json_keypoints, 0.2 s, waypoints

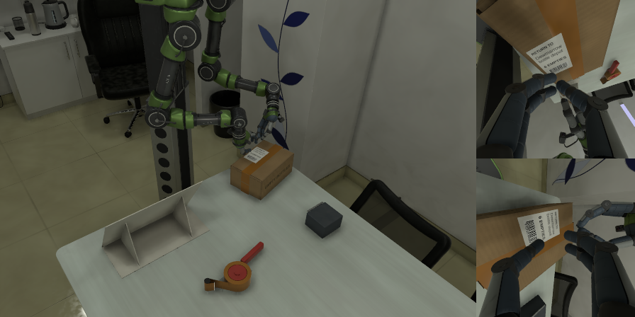R 314 -40 962, 27 66 -70, 26 65 71, 31, tips 0 -27 146, 12 21 147, -12 22 147. L 346 43 962, -22 -55 -80, 63 -71 32, 0, tips 0 10 145, 12 -7 146, -12 -5 146. Base. Camera 665 -1580 2131, -20 76 -62, 96 28 2
{"right": {"points": [282.6, -119.6, 1045.6, 307.8, -56.5, 943.5, 321.1, -23.5, 979.8], "thumb": [0.0, -26.5, 146.3], "index": [11.5, 21.2, 146.6], "middle": [-11.5, 21.6, 146.6]}, "left": {"points": [372.5, 109.7, 1058.1, 351.9, 36.2, 965.0, 339.3, 50.4, 958.6], "thumb": [0.0, 9.5, 145.0], "index": [11.5, -7.0, 146.1], "middle": [-11.5, -4.8, 146.2]}, "base": [0.0, 0.0, 0.000]}

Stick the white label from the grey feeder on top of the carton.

{"right": {"points": [258.9, -131.5, 1107.2, 282.3, -72.6, 1000.3, 299.1, -30.7, 1046.5], "thumb": [0.0, -34.5, 145.3], "index": [11.5, 33.2, 146.6], "middle": [-11.5, 32.6, 146.6]}, "left": {"points": [362.0, 132.9, 1119.7, 348.4, 50.9, 1030.4, 321.0, 82.2, 1016.6], "thumb": [0.0, 24.5, 145.0], "index": [11.5, -23.0, 146.1], "middle": [-11.5, -23.8, 146.2]}, "base": [-0.2, 0.0, 0.000]}
